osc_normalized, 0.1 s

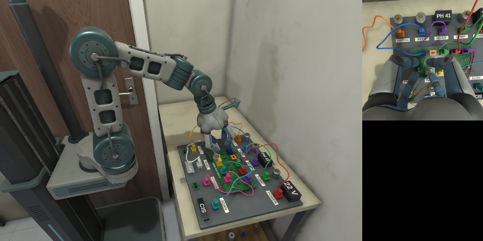R 531 -90 94, 34 -2 -94, -70 -67 -24, 43, tips 0 -26 158, 25 0 158, 0 36 160, -27 0 158. Base. Camera 296 -598 562, 14 82 -56, 98 -20 -5

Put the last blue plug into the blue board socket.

[-0.056, 0.016, 0.122, -0.029, -0.029, 0.115, 0.50, 0.000, 0.000, 0.000, 0.000, 0.000, 0.000, 0.000, -0.018, -0.003, 0.007, 0.000, 0.005, 0.000, 0.000, 0.000]
